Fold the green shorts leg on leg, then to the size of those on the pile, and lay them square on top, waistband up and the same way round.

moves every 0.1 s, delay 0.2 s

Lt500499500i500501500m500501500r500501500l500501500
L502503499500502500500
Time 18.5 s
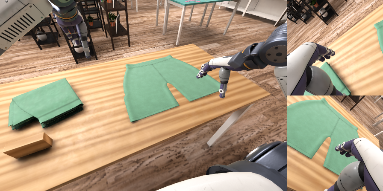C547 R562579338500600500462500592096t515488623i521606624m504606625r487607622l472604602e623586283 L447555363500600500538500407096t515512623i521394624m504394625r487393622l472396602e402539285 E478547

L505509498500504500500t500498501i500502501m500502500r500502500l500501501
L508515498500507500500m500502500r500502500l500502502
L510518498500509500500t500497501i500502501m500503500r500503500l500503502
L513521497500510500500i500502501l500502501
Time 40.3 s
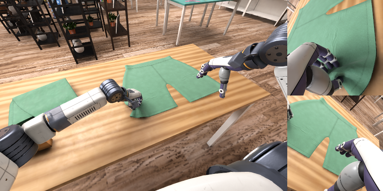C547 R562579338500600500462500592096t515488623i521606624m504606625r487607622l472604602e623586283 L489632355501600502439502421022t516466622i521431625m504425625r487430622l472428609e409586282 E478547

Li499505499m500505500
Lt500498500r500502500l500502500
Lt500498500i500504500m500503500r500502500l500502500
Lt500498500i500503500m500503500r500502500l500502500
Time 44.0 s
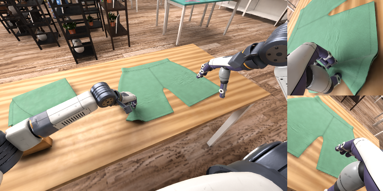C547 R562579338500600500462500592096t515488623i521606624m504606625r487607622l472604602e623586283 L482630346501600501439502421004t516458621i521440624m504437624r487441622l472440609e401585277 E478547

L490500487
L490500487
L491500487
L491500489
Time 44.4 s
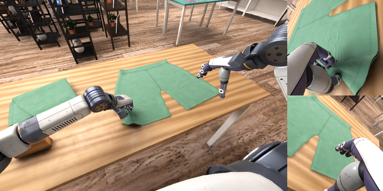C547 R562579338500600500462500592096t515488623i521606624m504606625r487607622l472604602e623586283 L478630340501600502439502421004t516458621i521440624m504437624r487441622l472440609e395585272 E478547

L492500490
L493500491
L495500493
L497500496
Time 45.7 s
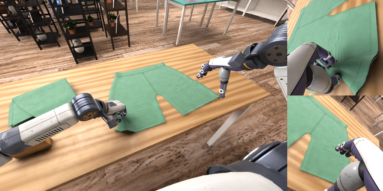C547 R562579338500600500462500592096t515488623i521606624m504606625r487607622l472604602e623586283 L471630332501600501439502421004t516458621i521440624m504437624r487441622l472440609e388586266 E478547

L488500487
L487500486
L488500486
L488500488
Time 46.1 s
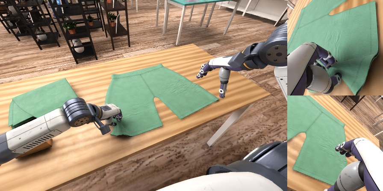C547 R562579338500600500462500592096t515488623i521606624m504606625r487607622l472604602e623586283 L466630327501600501439502421004t516458621i521440624m504437624r487441622l472440609e384585260 E478547

L490500489
L491500490
L493500491
L494500492
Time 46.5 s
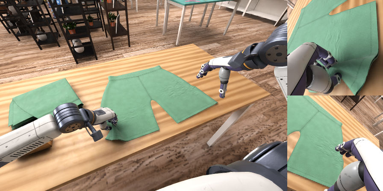C547 R562579338500600500462500592096t515488623i521606624m504606625r487607622l472604602e623586283 L462630322501600501439502421004t516458621i521440624m504437624r487441622l472440609e379585255 E478547

L495500493
L495501494e495495495
L496503495
L497505496
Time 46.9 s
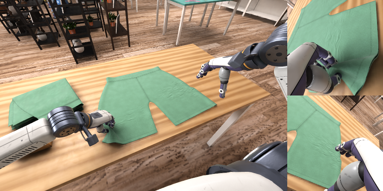C547 R562579338500600500462500592096t515488623i521606624m504606625r487607622l472604602e623586283 L459630319501600501439502421004t516458621i521440624m504437624r487441622l472440609e376584251 E478547

L499506497
L499505498
L499503499
hold
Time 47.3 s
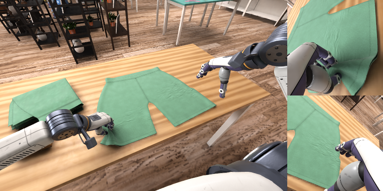C547 R562579338500600500462500592096t515488623i521606624m504606625r487607622l472604602e623586283 L459632318501600501439502421004t516458621i521440624m504437624r487441622l472440609e376584249 E478547

hold
L499501499t500498500m500501501l500499500
L499501498t500505501i500499500m500498501r500497500l500496500
L498501498t500512502i500494501m500496501r500493500l500492500
L498501497t499515502i500492501m500495501r500491500l500491500
L498501497t499513502i500491501m499494501r500492500l501493500
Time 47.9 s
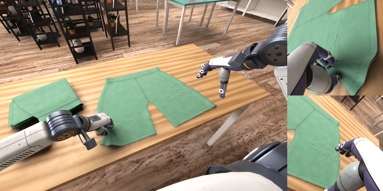C547 R562579338500600500462500592096t515488623i521606624m504606625r487607622l472604602e623586283 L458632317501600501439502421006t516459622i521440624m504437625r487440622l472438609e376584249 E478547

L498501498t500509501i500491501m499494501r500494500l501495500
L498501498t500506500i500490500m500493500r500495500l500495500
L498501498t500506500i500491500m500493500r500496500l500496500
L498501498t500507500i500491500m500493500r500496500l500496500
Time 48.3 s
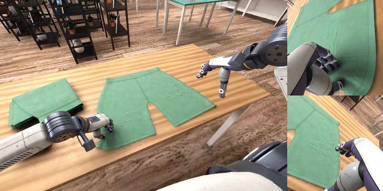C547 R562579338500600500462500592096t515488623i521606624m504606625r487607622l472604602e623586283 L457632316501600501439502421029t515475624i521431625m504430625r487430622l473428609e375584248 E478547

L498501497t501509500i500491500m500492500r500495500l500494500
L498501497t501508500i500493500m500493500
L498501498t501509500i500492500m500493500r500495499l500495500
L498501498i500495500m500495500
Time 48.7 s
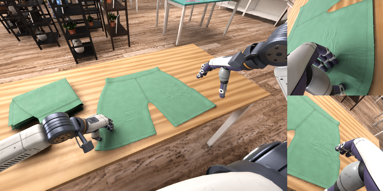C547 R562579338500600500462500592096t515488623i521606624m504606625r487607622l472604602e623586283 L457632315501600501439502421046t515483624i521421625m504422625r487424622l472422609e374584246 E478547

L498501498t500507500i500494500m500494500r500495500l500496500
L498501498l500497500
L498501498t500507500i500495500m500494500r500495500l501498500
L498501498l501498500
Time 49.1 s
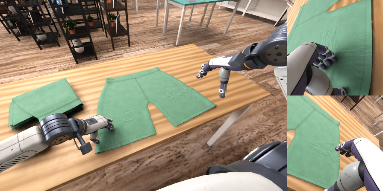C547 R562579338500600500462500592096t515488623i521606624m504606625r487607622l472604602e623586283 L456632314501600501439502421062t515491624i521414625m504415625r487419621l472417609e374584245 E478547

L498501497t500507500i500496500m500495501r500495500l500494499
L498501497
L498501498
L499501499t500495500i500503500m500501500r500503500l500503501
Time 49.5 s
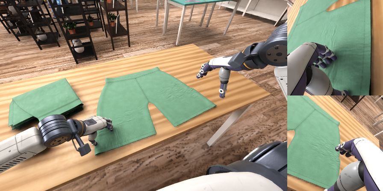C547 R562579338500600500462500592096t515488623i521606624m504606625r487607622l472604602e623586283 L455632313501600501439502421074t515498624i521408625m504409625r487413622l473411609e373583244 E478547

Lt500488500i500507500m500504500
L500497500t500483500i500509501m500506500
L500492500t500486500i500507501m500506500r500502500l500502500
L499483501t500493500i500506500m500506500r500504500l500504500
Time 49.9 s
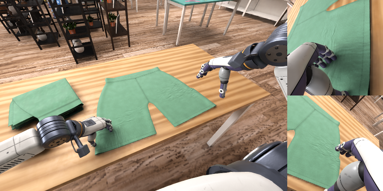C547 R562579338500600500462500592096t515488623i521606624m504606625r487607622l472604602e623586283 L455632312501600502439502421070t515494624i521411625m504408625r487414622l472412609e372583243 E478547

L498476503t500511500i500496499m500499500r500496500l500499500
L497469508l500497500
L496465513i500494500
L493463520l500498500
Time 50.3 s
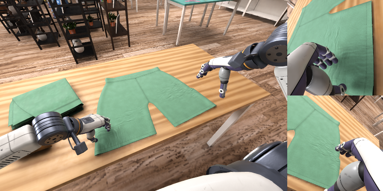C547 R562579338500600500462500592096t515488623i521606624m504606625r487607622l472604602e623586283 L454625313501600501439501421059t515488625i521415625m504413625r487414622l472413610e372579245 E478547

L490465523l500498499
L493478516
hold
L500500501
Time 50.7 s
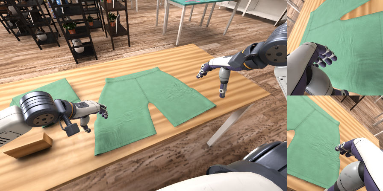C547 R562579338500600500462500592096t515488623i521606624m504606625r487607622l472604602e623586283 L451612320501600501439501421068t515495624i521411625m504412625r487411622l473411609e372574249 E478547

hold
hold
R502503503500498500500t500504501i500498501m500499500r500499500l500499500 L503500508i500501500
R504506505500495500500t500508502i500496501m500498500r500497500l500498501 L506499516500499500500t500499500r500501500
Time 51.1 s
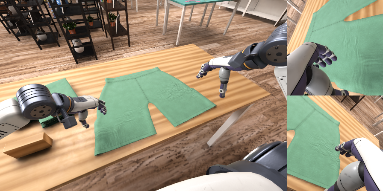C547 R562579338500600500462500592096t515488623i521606624m504606625r487607622l472604602e623586283 L451610322501600501439501421068t515495624i521411625m504412625r487411622l473413610e372573250 E478547

R505509508500492500500t500503501i500497501m500497500 L510498524500498500500
R506510510500491500500t500501500i500498500m500495500r500496500l500498501 L512498528500498500500l499497499e514496525
R507511511500490500500t500504501i500497501m500499500l500498501 L513498532500498500500m500501500
R508512512500489500500t500503500i500496500m500496500r500496500l500499501 L514498535500497500500t500499500m500501500
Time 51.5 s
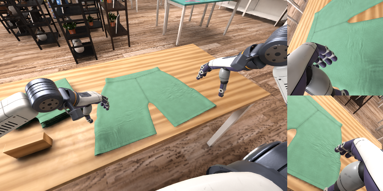C547 R564582341500600500453500588094t515493624i521602625m504603625r488603622l472602603e622589281 L454609330501600501441501420067t515494624i521412625m504412625r487412622l473413610e376572257 E478547

R509514513500488500500t500503500i500498500m500499500l500498502 L516498538500497500500t500494500i500503500
R510515514500487500500t500506501i500497500m500498500r500495500l500495503 L517497541500497500500t500499500i501500500r500501500l500498499
R510515514501486500500t500499500i500501500l500496502 L518497542500497501500i500501500m500501500l500499500
R510515515501486500500t500503500i500498500m500498500r500496500l500496502 L518497544500497501500t500501500m500502500r500501500l499498499
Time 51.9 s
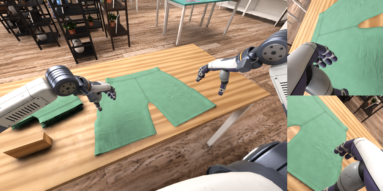C547 R568587346500600499439501579086t515498625i521598626m504600625r488598622l472599605e621592280 L460609345501600500444501417063t515491624i521414625m504413625r487412622l473414610e386571270 E478547

R510515515500486500500t500500499i500497500m500495500r500496500l500498501 L518497544501497500500l499496499
R510515515500486500500t500501499m500495500r500495500l500497501 L518497544501497500500m501500500r500501500l499499499
R509515514500486500500t500502499i500497499m500495500l501496501 L518497543501496500500i500501500m500501500l499497499
R509514514501487500500t500504500i500497500m500495500r500495500 L517497541r500501500l500500499
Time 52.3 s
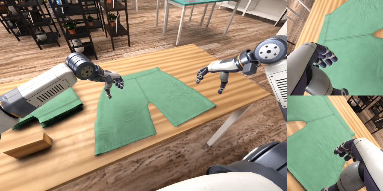C547 R571592351500600500426500567081t515500625i521595626m504597625r488593622l472595607e621593280 L467608361500600500447500415063t515492624i521414625m504414625r487413622l473413610e396570279 E478547

R509513513501488500500t500505500i500496500m500495500l500497501 L516497539500497500500t500495500i500502500
R508513512500488500500t500505500i500495500m500495500r500496500l500496501 L515497537500497500500t500499500i500501500r500501500l500501500
R508512511500489500500t500505500m500495500l500497501 L514498534501497500500e538486517
R507510510500490500500t500505500i500496500m500495500r500497500l500497501 L512499531501498500500e535482513
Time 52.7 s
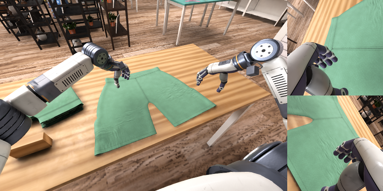C547 R575598357500600500415500553072t515504624i521591626m504590625r488588622l473591608e621592281 L474606377500600499450499413060t515490624i521415625m504415625r487414622l472413609e412568289 E478547

R506509509500492500500t500502500i500499500m500499500 L510498526501498500500e533480512
R505507507500494500500t500506500i500496500m500499500l500499500 L508498521e530485508
R503503504501496500500t500502500i500499500m500499500 L504499512
R501501501t500507500i500496500m500497500 L501500505501499500500
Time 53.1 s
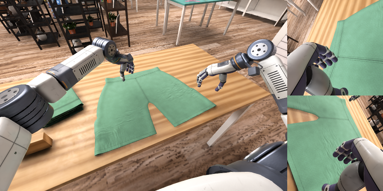C547 R578603361500600500408500540062t515509624i521586625m504586625r488585622l473587609e621589284 L479606390501600499453500412060t515491624i521415625m504415625r487414622l472413609e430560296 E478547

R499500500500500500500t500498500i500499500m500499500
hold
R500500500
R499500499 L499500499 B500499500
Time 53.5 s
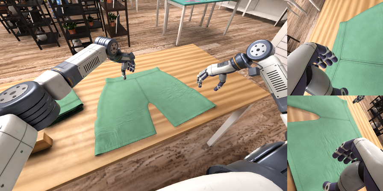C547 R578603362500600500408500539058t515511624i521584625m504584625r488585622l473587609e621589285 L479606392501600500454500411060t515491624i521415625m504415625r487414622l472413609e432559296 E478547

R496500498 L497500498 B500497500
R493500497 L493500497 B500494500
R491501496 L491500496 B500491500
R490501496 L489500496 B500488500
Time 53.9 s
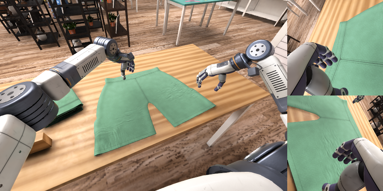C547 R577603361500600500408500539059t515510624i521584625m504585625r488585622l473587609e621589285 L478606391501600500454501411060t515491624i521415625m504415625r487414622l472413609e430560296 E478547

R488500495 L488500495 B500486500
R487500495 L487500494 B500486500
R486500494 L487500494 B500487500
R487500494 L487500495 B500488500
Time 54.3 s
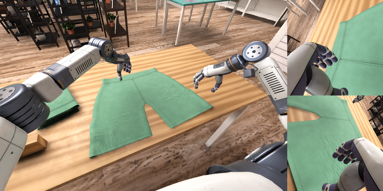C547 R572603359500600500408500539059t515510624i521584625m504585625r488585622l473587609e620590284 L474606389500600500454500411060t515491624i521415625m504415625r487414622l472413609e424560295 E478547

R490499495 L489500496 B500490500
R493500497 L492500497 B500492500
R495500498 L495500498
R498500500 L498500499
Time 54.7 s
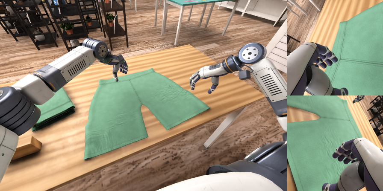C547 R567603357500600500408500539059t515510624i521584625m504585625r488585622l473587609e620591284 L469606387500600500454500411060t515491624i521415625m504415625r487414622l472413609e419561293 E478547

hold
R498499501500499500500 L498500499 B500500498
R497500502 L497500500 B500499496
R497501503500499500500 L496500499500499501500 B500499495
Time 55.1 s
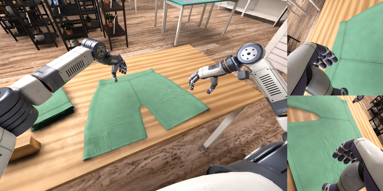C547 R567603357500600500408500538059t515510624i521584625m504585625r488585622l473587609e621591285 L468606387501600500454501411060t515491624i521415625m504415625r487414622l472413609e418561293 E478547

R495500503500499500500 L494500499 B500500495
R493500503 L491500498500498500500 B500500494
R491499503500498500500 L489500498e492497498 B500500492
R490500504 L489500497500498500500 B500500490
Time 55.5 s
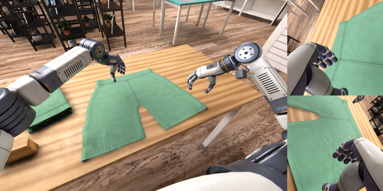C547 R565603358500600500407500537059t515510624i521584625m504585625r488585622l473587609e620590286 L466606386500600500455500411060t515491624i521415625m504415625r487414622l472413609e416561292 E478547

R490500504500498500500 L489499497500498500500 B500500490
R489500504500498500500e501492507 L487500496500497500500 B500500489
R487500505500497500500 L484500496500497500500 B500500488
R486500505500497500500 L483500496500497500500 B500500486
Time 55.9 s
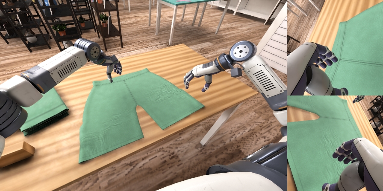C547 R561603360500600500406500535059t515510624i521584625m504585625r488585622l473587609e620588289 L461605385500600500457500410060t515491624i521415625m504415625r487414622l472413609e412560290 E478547

R486500506500497500500 L483500495500497500500 B500500486
R485500506500497501500 L483501494500497500500 B500500485
R483500506500497501500 L481500494500497500500 B500500484
R481500505500496500500 L479500494500497500500 B500500482
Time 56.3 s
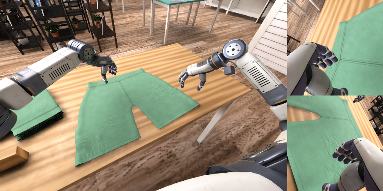C547 R556603362500600500405500531060t515510624i521584625m504585625r488585622l473587609e619584293 L455605383500600500461500408060t515491624i521415625m504415625r487414622l472413609e407560288 E478547

R481500506500496500500e491500514 L479500493500497500500 B500500482
R481500506501496500500e490501514 L478500492499496500500 B500500481
R480500506501496500500 L477500491499496500500 B500500480
R479500506500496500500 L476500491500496500500 B500500480
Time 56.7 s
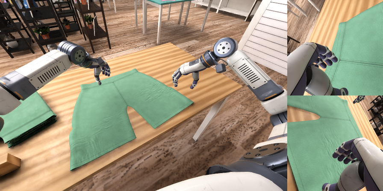C547 R548603364500600500403500526060t515510624i521584625m504585625r488585622l473587609e616584299 L446606380500600500466500406060t515491624i521415625m504415625r487414622l472413609e401561284 E478547

R477500506500496500500 L476500490500496500500e482498487 B500500479
R477500505500496500500 L475500490500495500500e482497486 B500500479
R476500505500495500500 L475500489500495500500e483497487 B500500478
R476500505500495500500 L475500488500495500500 B500500477
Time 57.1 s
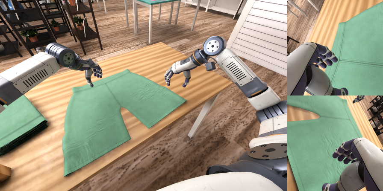C547 R539603367500600500402500520060t515510624i521584625m504585625r488585622l473587609e609587306 L437606377500600500471500404060t515491624i521415625m504415625r487414622l472413609e394560279 E478547

R475500505500495500500 L474500487500495500500 B500500476
R475500504500496500500 L474500487500495500500 B500500477
R474500504500495500500 L473500486500495500500 B500500476
R473500503500495500500 L474500486500496500500 B500500476
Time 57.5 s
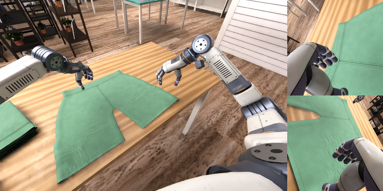C547 R529603369500600500401500513060t515510624i521584625m504585625r488585622l473587609e601589313 L426606372500600500478500402060t515491624i521415625m504415625r487414622l472413609e386560273 E478547

R473500503500495500500 L474500485500495500500 B500500475
R473500503500495500500 L474500484500495500500e484496481 B500500475
R473500502500495500500 L474500483500495500500 B500500475
R472500501500495500500 L474500483500495500500 B500500475
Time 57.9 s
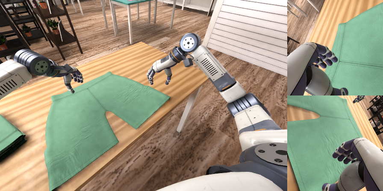C547 R517603370500600500400500506060t515510624i521584625m504585625r488585622l473587609e591591319 L414606365500600500486500401060t515491624i521415625m504415625r487414622l472413609e379560264 E478547

R472500501500495501500 L474500483500495500500 B500500475
R472500501500495501500 L474500482499495500500 B500500475
R473500500500495500500 L475500481499495500500 B500500475
R473499499500495500500 L476500481500495500500 B500500475
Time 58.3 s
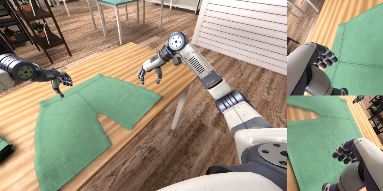C547 R507603371500600500400500499060t515510624i521584625m504585625r488585622l473587609e582592324 L405606359500600501492501400060t515491624i521415625m504415625r487414622l472413609e374559257 E478547

R473500499500495500500 L476500481500495500500 B500500475
R473500499501495500500 L476500481500495500500 B500500475
R474500498501495500500 L477500481500495500500 B500500476
R474500498500495500500 L478500481500495500500e491497478 B500500476
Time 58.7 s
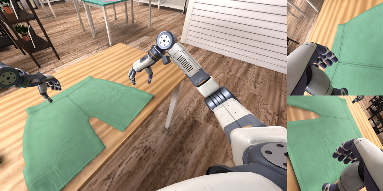C547 R495603370500600500400500491060t515510624i521584625m504585625r488585622l473587609e572592328 L393606350500600500500500400060t515491624i521415625m504415625r487414622l472413609e368560247 E478547

R475500497500495500500 L478500481500495500500e492496479 B500500477
R475500497500495500500 L480500481500495500500e493497479 B500500477
R476500496500495500500 L481501480500495500500e493497478 B500500478
R477500497500496500500 L481500481500496500500e494498479 B500500478
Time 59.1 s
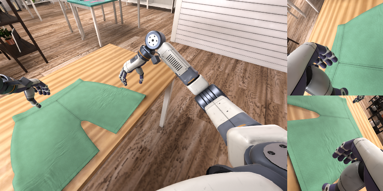C547 R486603369500600500401500485060t515510624i521584625m504585625r488585622l473587609e564591330 L386606343500600500507500400060t515491624i521415625m504415625r487414622l472413609e365559239 E478547

R477500496500496500500 L481500481500496500500 B500500479
R478499496500496500500 L483499482500496499500 B500500480
R479500495500496500500 L484500482500496500500 B500500481
R480500496500496500500 L485500482500496500500 B500500481
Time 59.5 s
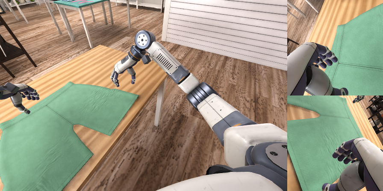C547 R476603368500600500402500479060t515510624i521584625m504585625r488585622l473587609e556590332 L378606336500600500513500401060t515491624i521415625m504415625r487414622l472413609e363558230 E478547

R480500496500496500500 L485500483499496500500 B500500481
R482500496500496500500 L486500484499496500500 B500500482
R483500495500497500500 L487500485500497500500 B500500484
R484500495500497501500 L488500485500497500500 B500500485
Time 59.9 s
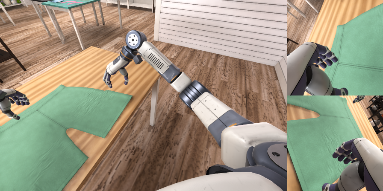C547 R468603366500600500404500473060t515510624i521584625m504585625r488585622l473587609e549589333 L372606329500600500518500402060t515491624i521415625m504415625r487414622l472413609e362558223 E478547

R485500495500497500500 L489500485500497500500 B500500486
R486500496500497500500 L490500486500497500500 B500500486
R487500497500498500500 L491500488500498500500 B500500488
R488500497500498500500 L492500489500498500500 B500500489
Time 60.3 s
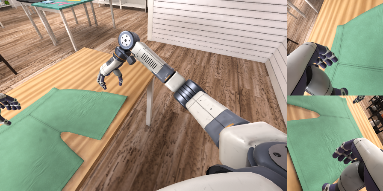C547 R461603364500600500405500469060t515510624i521584625m504585625r488585622l473587609e544588333 L367606322500600500523500403060t515491624i521415625m504415625r487414622l472413609e361557216 E478547

R489500497500498500500 L493500490500498500500 B500500490
R490500496501498500500 L493500491500498500500 B500500490
R492500497500498500500 L494500492500498500500 B500500492
R493500498 L495500493 B500500493
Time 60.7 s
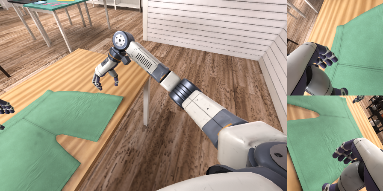C547 R456603363500600500406500466060t515510624i521584625m504585625r488585622l473587609e539587333 L364606318500600500526500403060t515491624i521415625m504415625r487414622l472413609e361557211 E478547

R494500498500499500500 L496500494500499500500 B500500494
R495500498 L497500495 B500500495
R497500499 L498500497500499500500
R498500499500499500500 L499500498 B500500498
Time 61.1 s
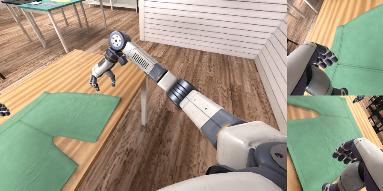C547 R454603362500600500407500464060t515510624i521584625m504585625r488585622l473587609e537586333 L362606315500600500527500404060t515491624i521415625m504415625r487414622l472413609e361557209 E478547

hold
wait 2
R500500500 L500500500 E505500
E525502
E557504
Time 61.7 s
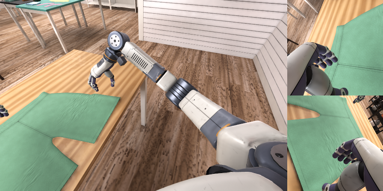C547 R453603362500600500407500464060t515510624i521584625m504585625r488585622l473587609e536586332 L361606315500600500528500404060t515491624i521415625m504415625r487414622l472413609e361557208 E478547

E591507
E614508
E623509
E615508
